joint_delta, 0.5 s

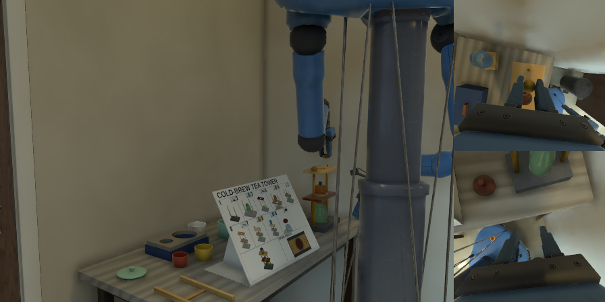R joints -36 -19 102 0 -57 160, 348 -21 115, 36 26 -89, 80 -58 16, 44. L joints -13 19 99 6 -100 164, 579 80 315, 28 -17 -95, -51 -86 0, 25. Torso joints 838. Base. Camera -1254 347 531, 99 9 -11, 9 -100 0

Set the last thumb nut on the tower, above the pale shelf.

R501500500500500499500 L496521455498524500489 B500500500
